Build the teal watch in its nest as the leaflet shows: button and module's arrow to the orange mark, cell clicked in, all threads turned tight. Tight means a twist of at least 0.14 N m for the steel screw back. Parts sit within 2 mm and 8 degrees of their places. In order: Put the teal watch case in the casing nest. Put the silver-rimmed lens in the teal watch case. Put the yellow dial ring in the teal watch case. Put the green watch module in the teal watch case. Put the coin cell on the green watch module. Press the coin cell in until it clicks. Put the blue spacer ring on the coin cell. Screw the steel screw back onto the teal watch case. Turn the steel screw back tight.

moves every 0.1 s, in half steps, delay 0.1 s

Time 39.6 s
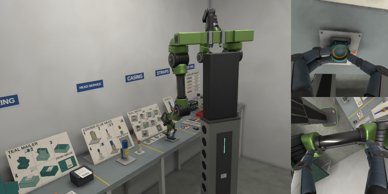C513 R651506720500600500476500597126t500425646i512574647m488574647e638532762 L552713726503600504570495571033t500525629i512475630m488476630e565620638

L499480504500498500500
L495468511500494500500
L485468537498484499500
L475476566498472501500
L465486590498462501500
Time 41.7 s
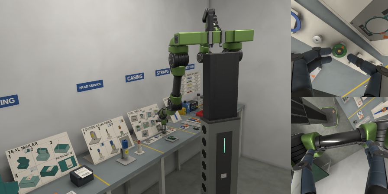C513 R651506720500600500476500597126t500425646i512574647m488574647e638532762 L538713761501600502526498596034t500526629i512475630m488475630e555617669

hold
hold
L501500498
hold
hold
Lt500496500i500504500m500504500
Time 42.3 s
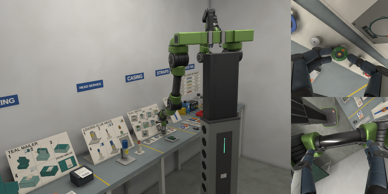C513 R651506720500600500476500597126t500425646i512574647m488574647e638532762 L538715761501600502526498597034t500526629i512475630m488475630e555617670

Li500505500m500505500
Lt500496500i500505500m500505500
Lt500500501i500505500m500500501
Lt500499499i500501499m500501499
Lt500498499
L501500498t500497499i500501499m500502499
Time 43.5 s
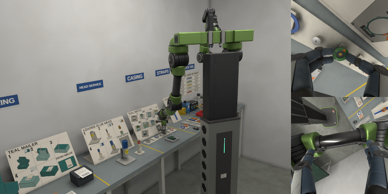C513 R651506720500600500476500597126t500425646i512574647m488574647e638532762 L538713761501600502528498596026t500523629i512479630m488480630e555618669

L523472444500568500500
L527486437501582498500t500497499
L528496433501588498500i500502500
L528498433501590496500
L528498431501590496500m500503499
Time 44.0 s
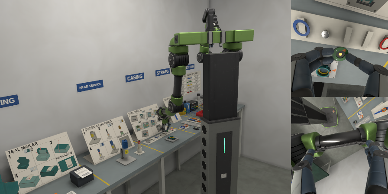C513 R651506719500600500476500597126t500425646i512574647m488574647e638532762 L543707750501600502569498573026t500522629i512479630m488480630e557619661

L530498432501590498500
L529498429501590498500
L528500431499588498500
L528500433499586498500
L526502439499580498500
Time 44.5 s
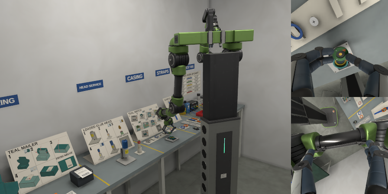C513 R651506720500600500476500597126t500425646i512574647m488574647e638532762 L548707736503600501599497515026t500522630i512479631m488480630e558620657

L520510452498562499500
L513520468498540499500
L507520483498520499500
L502512492
hold
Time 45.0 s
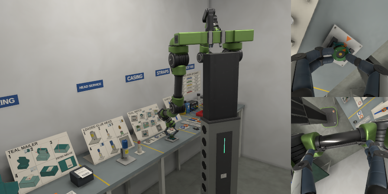C513 R651506720500600500476500597126t500425646i512574647m488574647e638532762 L552710727504600499597496474026t500522630i512479631m488480630e558620657

hold
hold
L499500498500498500500
L499504496500496500500
L497510495
L499514496500496500500
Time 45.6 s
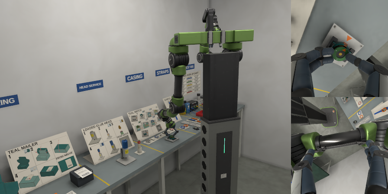C513 R651506720500600500476500597126t500425646i512574647m488574647e638532762 L552711726504600499597495475026t500522630i512479631m488480630e558620657

L499512498
hold
hold
hold
Lt500498499m500502500
Lt500499500i500501500m500501500
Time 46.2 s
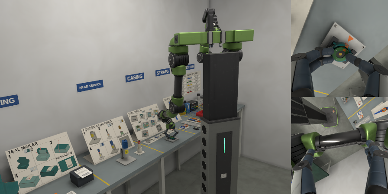C513 R651506720500600500476500597126t500425646i512574647m488574647e638532762 L552713726504600498597495476026t500522630i512479631m488480630e558620657

Lt500501500i500499500m500499500
Lt500502500i500498500m500498500
Lt500504500i500496500m500496500
Li500496500m500496500
hold
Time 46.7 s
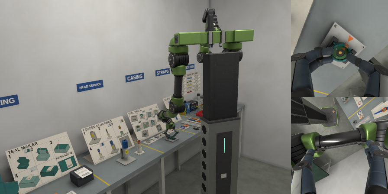C513 R651506720500600500476500597126t500425646i512574647m488574647e638532762 L552713726504600499597495476030t500524630i512478631m488478631e558620657

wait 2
L501498498i500499500
L500494500
L494478505500494500500
L486464513500486500500
L463466535499464502500
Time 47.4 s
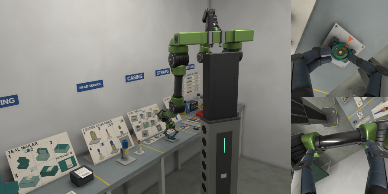C513 R651506720500600500476500597126t500425646i512574647m488574647e638532762 L551711727504600499597495478035t500526630i512475631m488475631e558620657

L440478557499442502500
L419490578501426502500
L411496584501418502500
L414500581501420502500
L425504572501428502500
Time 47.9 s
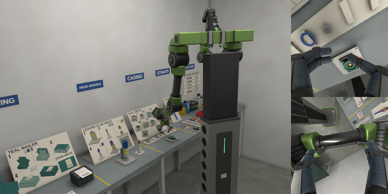C513 R651506720500600500476500597126t500425646i512574647m488574647e638532762 L537707741503600500597497523035t500526630i512475631m488475631e554619663

L448516549501448502500
L469526528501470502500
L486524511
hold
L500504500
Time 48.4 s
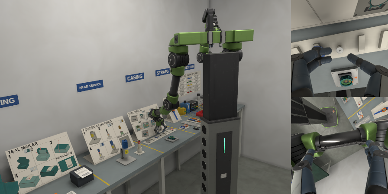C513 R651506720500600500476500597126t500425646i512574647m488574647e638532762 L528711749502600501587497550035t500526630i512475631m488475631e548616672

hold
L502498499500500500500
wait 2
L502502499500490500500t500495500i500505500m500505500
L502504499500480500500
L502508499500472500500t500495500i500505500m500505500
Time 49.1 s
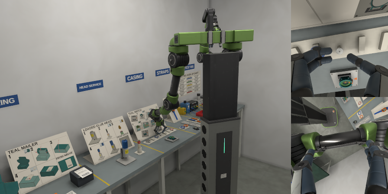C513 R651506720500600500476500597126t500425646i512574647m488574647e638532762 L528712749502600501585497553030t500524630i512477631m488477631e548616672

L502508499500472500500t500495500i500505500m500505500
L502516499500480500500t500499500i500501500m500501500
L502520499t500497498i500502499m500502499
Lt500498500i500503500m500502500
Lt500498499i500502499m500502499
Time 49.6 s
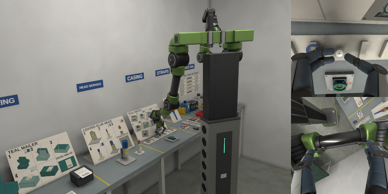C513 R651506720500600500476500597126t500425646i512574647m488574647e638532762 L529715749502600501576498565020t500519629i512482630m488482630e549616671

Lt500498499
Lt500501500i500500501m500500501
Lt500499500i500501500m500501500
Lt500498500i500502500
Lt500496501i500505500m500505500
L501500498t500496501
Lt500496501i500505501m500504501
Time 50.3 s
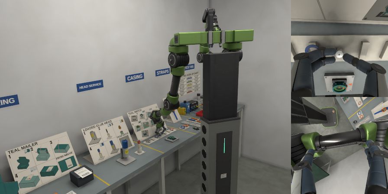C513 R651506720500600500476500597126t500425646i512574647m488574647e638532762 L529716749502600501576498565014t500516629i512485630m488485630e549616671

Lt500495500i500505500m500505500
Lt500499500i500501500m500501500
Lt500498498i500502498m500502498
Lt500498498
hold
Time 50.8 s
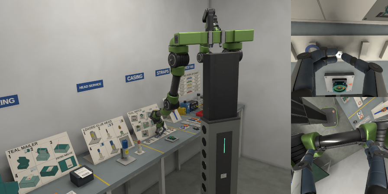C513 R651506719500600500476500597126t500425646i512574647m488574647e638532762 L528716749502600501576497565008t500513630i512488631m488488631e549616671

hold
hold
L503488497
L506466495
L518450480
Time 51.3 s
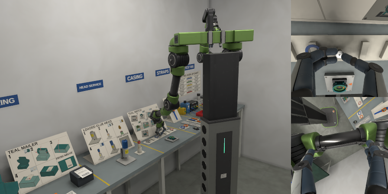C513 R651506720500600500476500597126t500425646i512574647m488574647e638532762 L529715749502600501576498565008t500513629i512488631m488488630e549616671

L541450460
L567464434
L585480414502500499500
L594492407
L593498408
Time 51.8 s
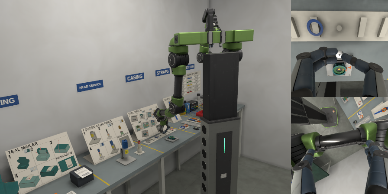C513 R651506720500600500476500597126t500425646i512574647m488574647e638532762 L540707738502600502576497565008t500513629i512488631m488488630e558620655

L579506423501500498500
L553520447501500498500
L530524469
hold
hold
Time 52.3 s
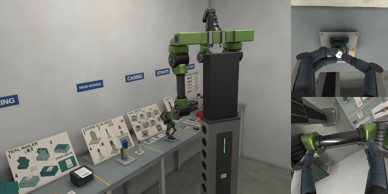C513 R651506720500600500476500597126t500425646i512574647m488574647e638532762 L552710726503600503576496565008t500513629i512488631m488488630e565620639

hold
hold
hold
L501508498
L498514499
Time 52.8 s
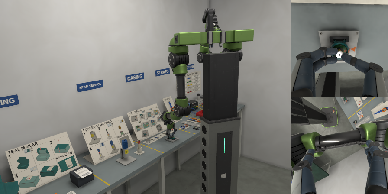C513 R651506720500600500476500597126t500425646i512574647m488574647e638532762 L553711726503600503576496565008t500513629i512488631m488488630e565620639

L498514499
hold
hold
hold
hold
Lt500499499i500501499m500501500
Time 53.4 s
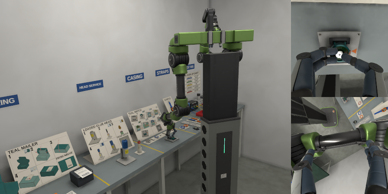C513 R651506720500600500476500597126t500425646i512574647m488574647e638532762 L552713726503600503576496565008t500513629i512488631m488488630e564620640

Lt500501500i500501500m500501500
Lt500502500i500498500m500498500
Lt500503500i500497500m500497500
Lt500507500i500492500m500492500
Lt500511500i500488500m500488500
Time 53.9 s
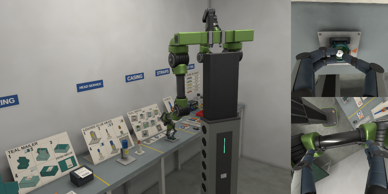C513 R651506720500600500476500597126t500425646i512574647m488574647e638532762 L552713726503600503576496565011t500515629i512486631m488487630e564620640

hold
Lt500506500i500493500
hold
Li500498500
hold
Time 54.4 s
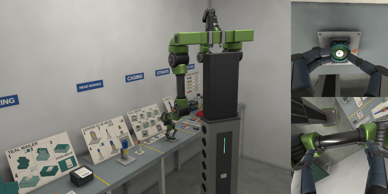C513 R651506720500600500476500597126t500425646i512574647m488574647e638532762 L552713726503600503576496565034t500526629i512474630m488475630e564620640

L501498498
L501496498499500502500
L499492498497500503500
L493490494496500505500i500501500
L486492485496500505500
L479494479
L477496479
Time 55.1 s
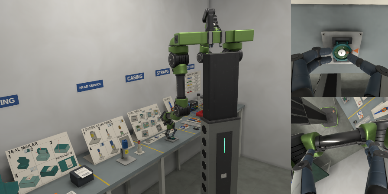C513 R651506720500600500476500597126t500425646i512574647m488574647e638532762 L551712724500600501576499565034t500526629i512475630m488475630e565620639

L482496482
hold
L495498494
L499500498
hold
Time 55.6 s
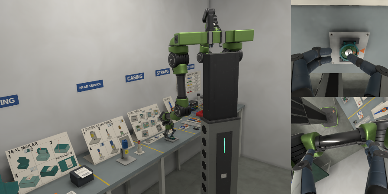C513 R651506720500600500476500597126t500425646i512574647m488574647e638532762 L548711722500600500576500565034t500526629i512475630m488475630e566620638

hold
L500508500
L500516500
L501520498
L502520494
L500520492
